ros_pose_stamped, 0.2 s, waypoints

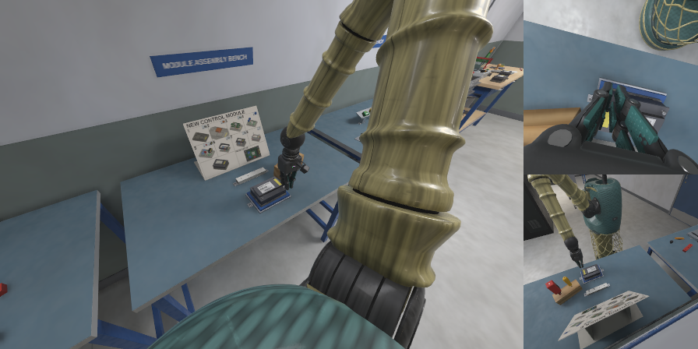R 444 -520 959, 1 -2 -100, 23 97 -2, 8. Base. Head -43 42. Camera 111 -57 1514, 54 -51 -67, -68 -73 0
pose: {position: {x: 0.4439, y: -0.5196, z: 0.9590}, orientation: {x: 0.116, y: 0.993, z: -0.011, w: 0.004}}
gripper: {position: 0.0075}
base: {forward: 0.0000, left: 0.0000, turn_left: 0.000}
head: {pan: -0.751, tilt: 0.734}

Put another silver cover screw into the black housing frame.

pose: {position: {x: 0.4440, y: -0.5201, z: 0.9546}, orientation: {x: 0.116, y: 0.993, z: -0.011, w: 0.005}}
gripper: {position: 0.0000}
base: {forward: 0.0000, left: 0.0001, turn_left: 0.000}
head: {pan: -0.749, tilt: 0.734}
